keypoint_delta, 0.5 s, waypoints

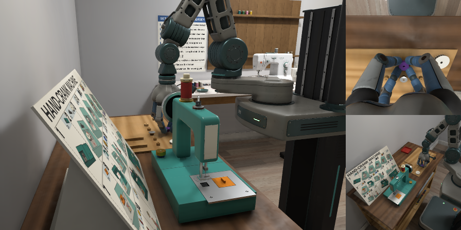R -20 290 920, 0 100 0, -49 0 -87, 20, tips 0 -18 157, 20 0 158, 0 21 159, -19 0 157. Base. Camera 324, 0 26 97, 100 0 0

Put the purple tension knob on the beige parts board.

R501509500494500487508501513t500511495i479503489m501476487r517503491 B500500500
